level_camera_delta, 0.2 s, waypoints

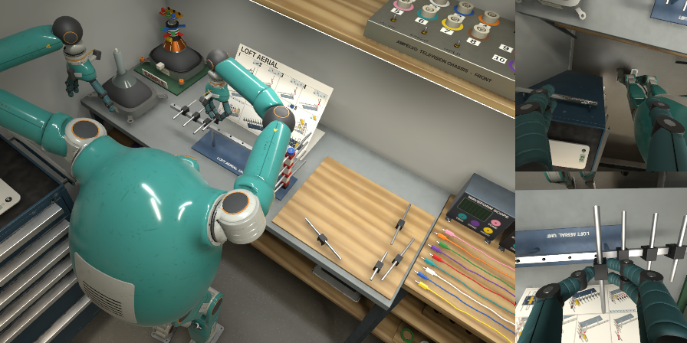R -84 1004 1040, -3 100 0, -82 -2 57, 15, tips 0 -17 145, 12 15 147, -12 16 146. L -458 853 930, 0 100 0, 89 0 -46, 126, tips 0 75 145, 12 -74 147, -12 -74 147. Base. Camera 1186, 5 78 62, 100 -6 0

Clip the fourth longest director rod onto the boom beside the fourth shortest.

R495504506501500500485t500511496i500491497m500492497 L500500500 B500500500
